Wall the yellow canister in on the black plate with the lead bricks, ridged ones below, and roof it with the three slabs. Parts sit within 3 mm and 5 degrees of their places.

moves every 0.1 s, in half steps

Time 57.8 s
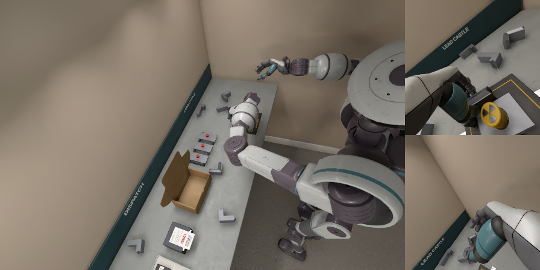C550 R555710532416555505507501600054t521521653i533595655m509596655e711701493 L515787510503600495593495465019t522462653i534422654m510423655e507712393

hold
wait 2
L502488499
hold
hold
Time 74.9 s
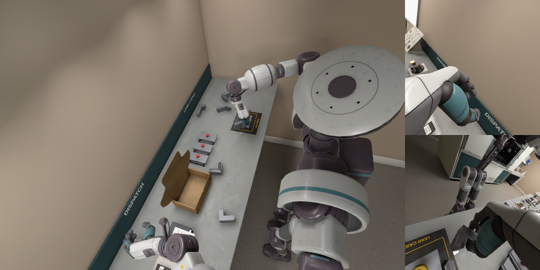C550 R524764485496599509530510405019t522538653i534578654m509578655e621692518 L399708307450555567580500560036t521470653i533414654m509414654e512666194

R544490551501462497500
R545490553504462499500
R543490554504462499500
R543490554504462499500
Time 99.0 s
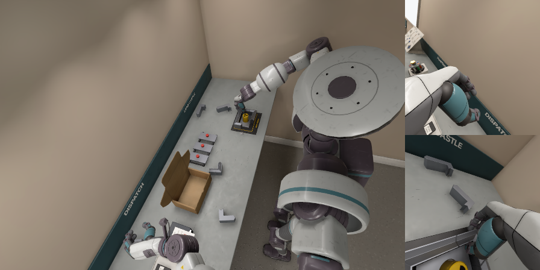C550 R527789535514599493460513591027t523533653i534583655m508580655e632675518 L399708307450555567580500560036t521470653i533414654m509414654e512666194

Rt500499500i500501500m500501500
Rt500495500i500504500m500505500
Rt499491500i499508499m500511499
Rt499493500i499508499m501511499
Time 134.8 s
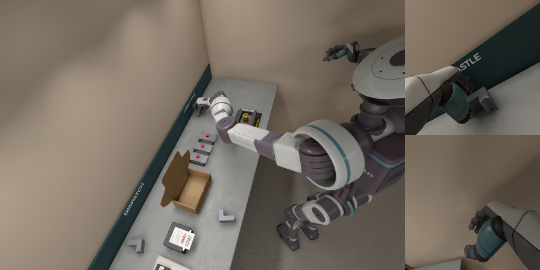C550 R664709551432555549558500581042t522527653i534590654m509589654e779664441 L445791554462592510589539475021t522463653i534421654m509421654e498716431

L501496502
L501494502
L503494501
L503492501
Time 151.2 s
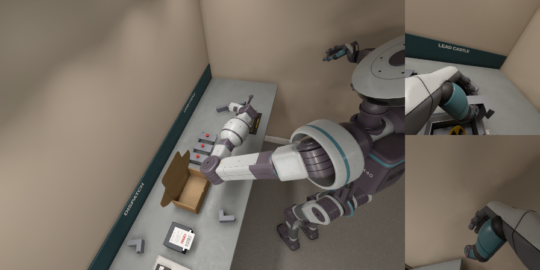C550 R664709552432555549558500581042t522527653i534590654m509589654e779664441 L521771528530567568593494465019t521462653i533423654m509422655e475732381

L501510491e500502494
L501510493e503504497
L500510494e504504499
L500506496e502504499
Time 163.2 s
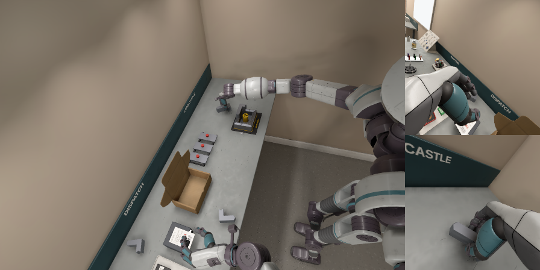C550 R495792554502600494477506597030t521531653i534583654m509581654e610715498 L455707299450554567580500560036t522470653i534414654m509414654e569663187

Rt500504500i500496500m500495500
Rt500504500i500496500m500495500
Rt500504500i500496500m500495500
Rt500504500i500496500m500501500
Rt500499500i500496500
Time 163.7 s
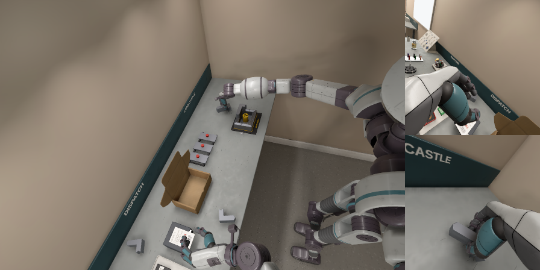C550 R495791554502600494477506597023t521535653i534578655m510579655e610715498 L455707299450554567580500560036t522470653i534414654m509414654e569663187

Rt500501500i499500500m499498499
Rt501513497i499495498m499491497
Rt502526492i498488496m499485495
Rt504535487i498483494m499482493
Rt504533487
Rt504533487
R500498500m498483492
R500496500
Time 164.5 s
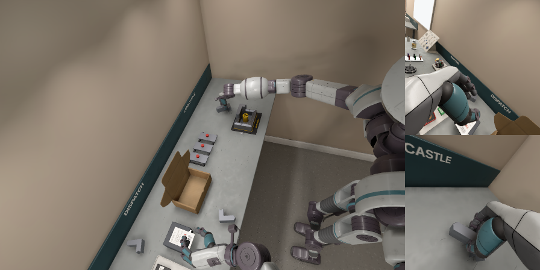C550 R495792554502600494477506597019t521538653i533577654m509577655e610715498 L455707299450554567580500560036t522470653i534414654m509414654e569663187

R500494500
hold
R500492500
R500490500
R500486500
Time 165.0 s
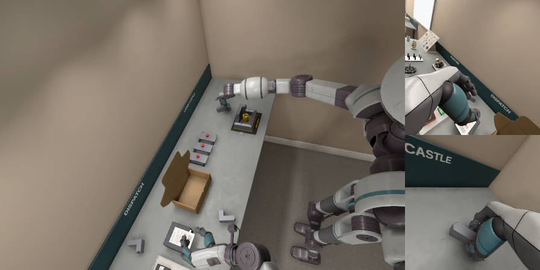C550 R495792554502600494477506597019t521537653i533577654m508577655e610715499 L454707300450555567580500560036t522470653i534414654m509414654e569663187

R500484500
R500482500
hold
R501486497
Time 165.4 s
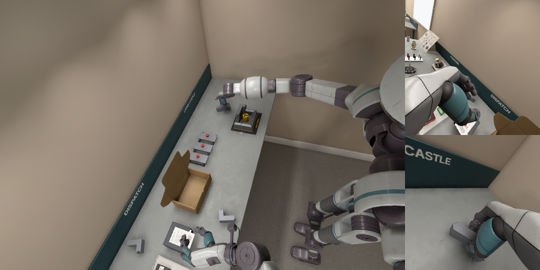C550 R495790554502600494477506597019t522538653i533577654m508577655e610715499 L454707300449554567580500560036t522470653i534414654m509414654e569663187

hold
R501482497
hold
R502484499t503533487m500482492
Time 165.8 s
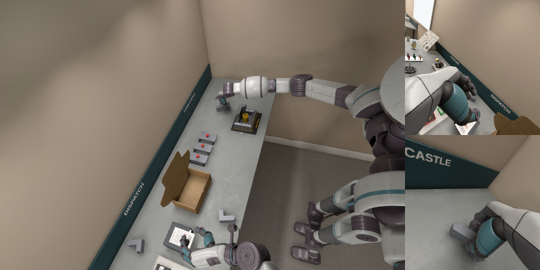C550 R495789554502600494477506597019t522538653i533577654m508577655e610714499 L454707300450554567580500560036t522470653i534414654m509414654e569663187

hold
hold
R503490497
R505490496
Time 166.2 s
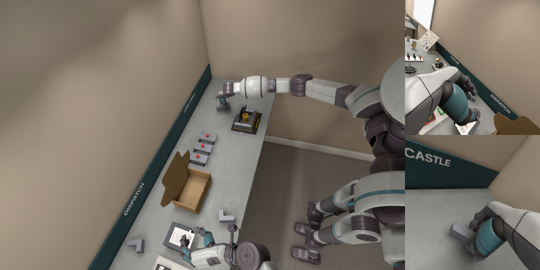C550 R495789554502600494477506597019t522538653i534577654m510577655e610714499 L454707300450555567580500560036t522470653i534414654m509414654e569663187

R505490496
hold
hold
R501476497
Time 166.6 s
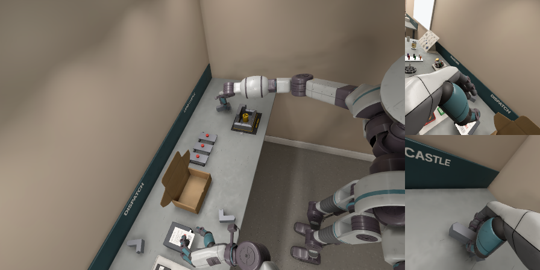C550 R495789554502600494477506597019t522538653i534577654m510577655e611714499 L454707300450555567580500560036t522470653i534414654m509414654e569663187

R501460497498498501500
R502444499498492501500
R503440497500486500500
R503444497500478500500
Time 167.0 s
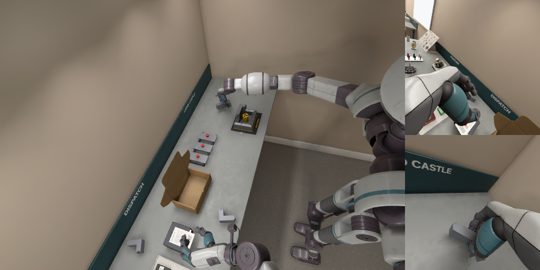C550 R495782554502600494472507596019t522538653i534577654m510577655e613712501 L454707300450555567580500560036t522470653i534414654m509414654e569663187

R501448497500472500500e525476518
R501452497498466501500e526476517
R502456495498462501500e528478517
R502458495498460501500e528480517
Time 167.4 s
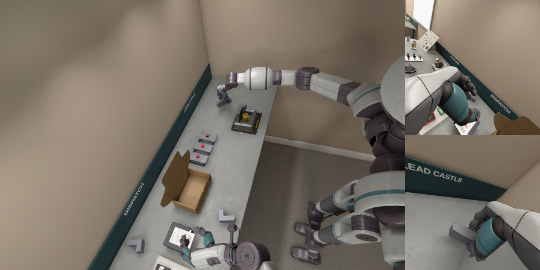C550 R495773554504600494447507585019t522538653i534577654m510577655e618707505 L454707300450555567580500560036t522470653i534414654m509414654e569663187

R504460494500460500500e526482516
R503460492499460503500e524482512
R503456492499460503500e522482511
R504456490498460501500e519482510
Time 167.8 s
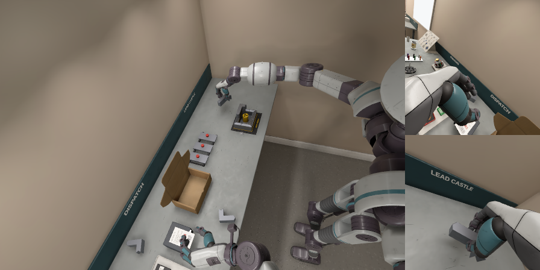C550 R496766553505600496425506566019t522538653i534577654m510577655e624704507 L454707300449554567580500560036t522470653i534414654m509414654e569663187

R507466486498460501500e516486509
R506466483498460501500e518488508
R507464480499460503500e518488508
R513478473500460500500e517492506
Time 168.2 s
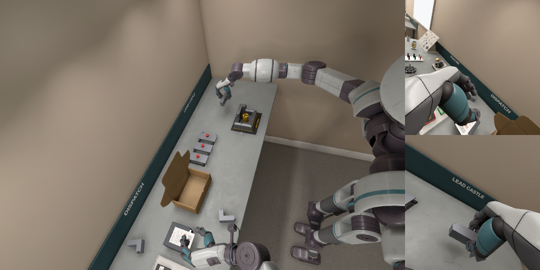C550 R497763549506600497409507541019t522538653i534577654m510577655e627702509 L454708300450555567580500560036t522470653i534414654m509414654e569663187

R516480474500460500500e519492505
R518478475498460501500e517492504
R519484473498460501500e514496503
R520486475498460501500e512498504
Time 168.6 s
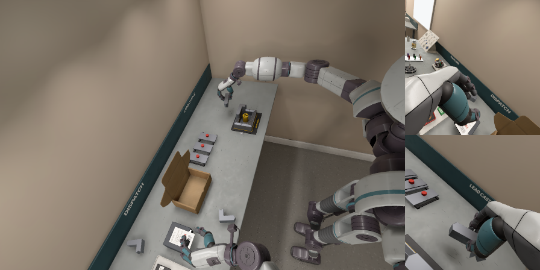C550 R501762544506600500401506513019t522538653i534577654m510577655e631701510 L454707300450555567580500560036t522470653i534414654m509414654e569663187

R518484475497460499500e507498501
R520486475499460498500i498485495m497481491e503500501
R517484474500460500500e503498501
R520484475497460499500e500498500
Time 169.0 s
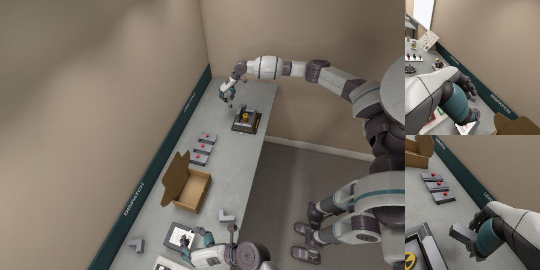C550 R505761539506600502402506484019t522538653i534577654m509577655e633702510 L454707300450555567580500560036t522470653i534414654m509414654e569663187

R522488474497460499500e496500500
R520486475499460498500e496500500
R520484475499460498500e493498499
R520486475499460498500e490500497
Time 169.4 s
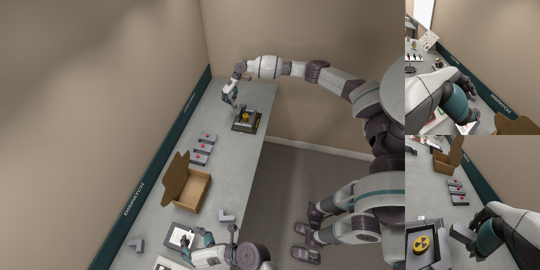C550 R508761535506600503409506459019t522538653i534577654m508577655e632702510 L454708300450555567580500560036t522470653i534414654m509414654e569663187

R520486475499460498500e488498498
R520486475499462498500e488498498
R522488474499460498500e487498499
R520484475499460498500e486498497
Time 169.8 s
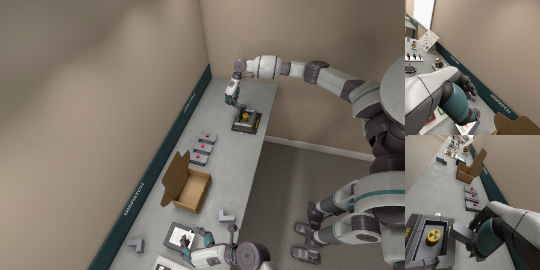C550 R513760530504600504427506432019t522538653i534577654m508577655e631703509 L454708300450555567580500560036t522470653i534414654m509414654e569663187

R520486475499460498500e484498498
R520488475499460498500t502533488e484496498
R520488475499460498500e484496498
R520484475501460497500e484496498
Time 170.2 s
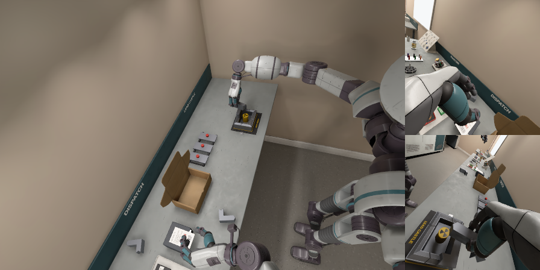C550 R516760526503600505446506416019t521538653i534577654m508577655e628703509 L454708300450555567580500560036t522470653i534414654m509414654e569663187

R522486474501460497500e484496498
R522486474501460497500e486496497
R521486477500460500500e487494499
R521488477499460498500e487496499
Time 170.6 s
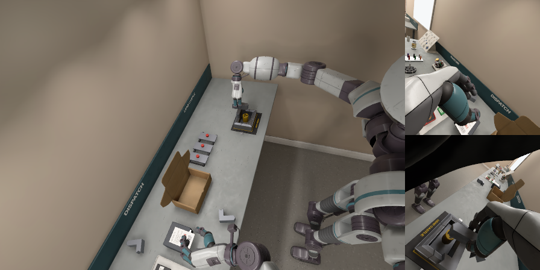C550 R521759521500600506477506403019t521538653i534577654m508577655e626702508 L454708300450555567580500560036t522470653i534414654m509414654e569663187

R521490477501460497500e487496499
R520488475501460497500e488496498
R520484475502460499500e490494497
R522488474502460499500e490496497
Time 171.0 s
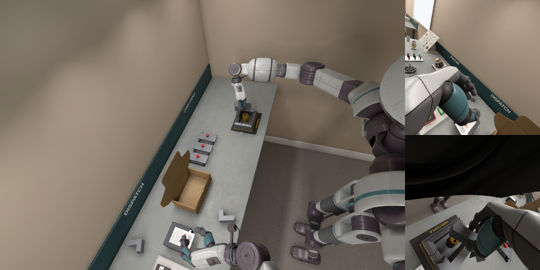C550 R525759516499600506506506400019t521538653i534577654m508577655e624702508 L454707300450555567580500560036t522470653i534414654m509414654e569663187

R520488475502460499500e491496499
R521490477501460497500e492496501
R521490477501460497500e494496500
R521488477500460500500e498496501
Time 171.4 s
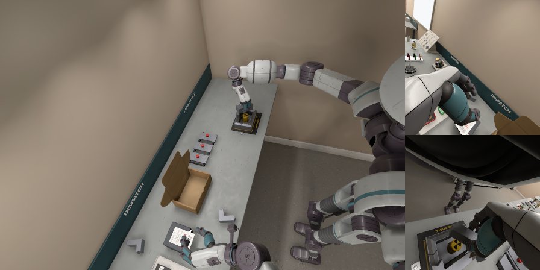C550 R529759512498600506531506405019t521538653i534577654m508577655e623702508 L454708300450555567580500560036t522470653i534414654m509414654e568663187

R521488477500460500500e500484504
R523492476501460497500e499468509
R521492477502460499500e500460511
R521488477502462499500t504533487i497484494m500482492e501462508
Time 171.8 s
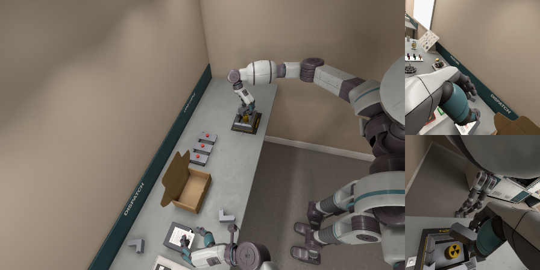C550 R533759508496600505557507418019t521538653i534577654m508577655e624697509 L454707300450555567580500560036t522470653i534414654m509414654e569663187

R520492475500460500500e501466508
R521496477500460500500e501470508
R521496477502460499500e500468506
R519496477502464499500e502476506
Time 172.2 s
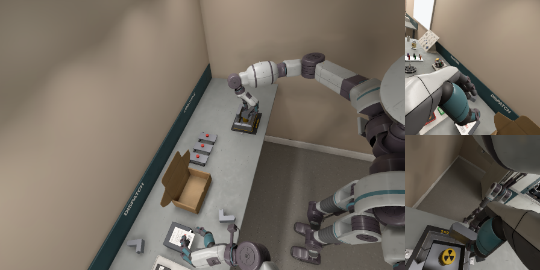C550 R537761503495600504578506438019t522537653i533577654m510577655e624692511 L454708300450555567580500560036t522470653i534414654m509414654e568663187

R517496478500466500500e503488503
R520506479500470500500e503498503
R515504483502476499500e503490503
R510498492502486499500e501488502
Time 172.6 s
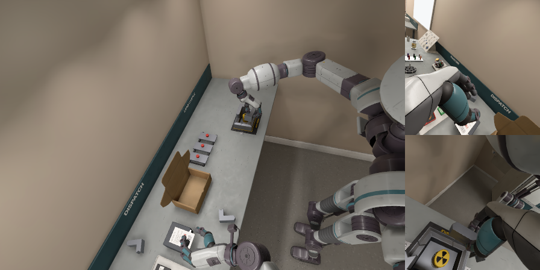C550 R541763499494600502591506458019t522538653i533577654m510577655e625690511 L454707300450555567580500560036t522470653i534414654m509414654e569663187

Re500492500
hold
R501488497
hold
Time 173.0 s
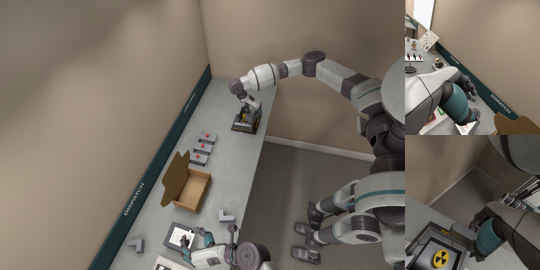C550 R541764499495600502591506459019t522537653i533577654m510577655e625689511 L454708300450555567580500560036t522470653i534414654m509414654e569663187

hold
R499486498
R499486498
hold
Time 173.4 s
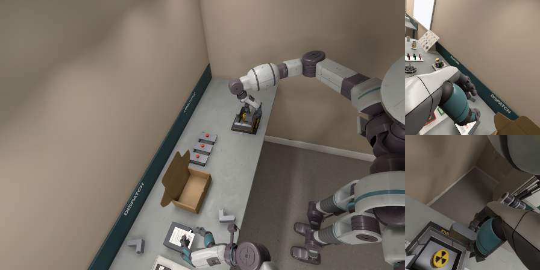C550 R541763499494600502591506459019t522537653i533577654m510577655e625689511 L454708300450555567580500560036t522470653i534414654m509414654e569663187

hold
hold
R503498497501494502500
R506506493501488502500
R507504495
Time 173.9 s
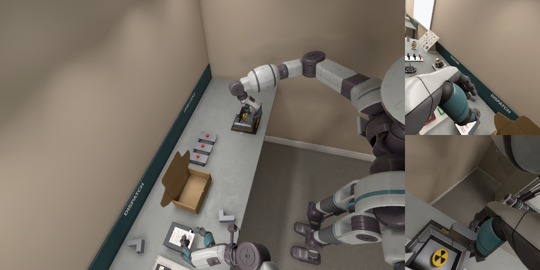C550 R542766499494600502593506463019t522537653i533577654m510577655e625690511 L454708300450555567580500560036t522470653i534414654m509414654e569663187

R503494497
hold
hold
hold
hold
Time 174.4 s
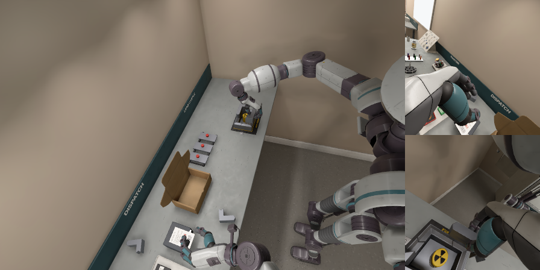C550 R542766499494600502593506464019t522537653i533577654m510577655e625690511 L454708300450555567580500560036t522470653i534414654m509414654e569663187

R499496498505500496500e485494500
R497506497510500492500e473492496
R494518500510500492500e467492494
R493524503506500493500e474496493
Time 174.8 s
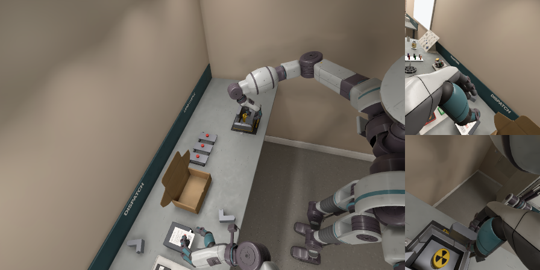C550 R541768499498600505593504464019t522538653i533577654m510577655e621689510 L455708300450555567580500560036t522470653i534414654m509414654e569663187

R496524506e481504495
R500518504e490508497
R500508504e497504499
R500506500e497502499
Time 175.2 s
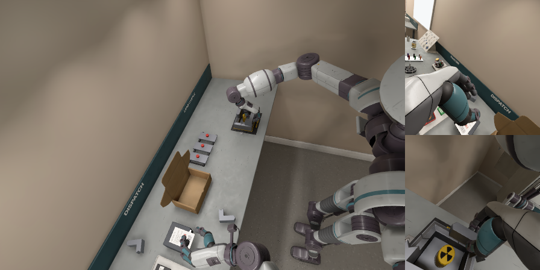C550 R540775500500600507593502464019t522537653i533577654m510577655e618691509 L454707300450555567580500560036t522470653i534414654m509414654e569663187

R501506497e497502499
R501504497e497502499
R501504497e500502500
R501504497e497502499
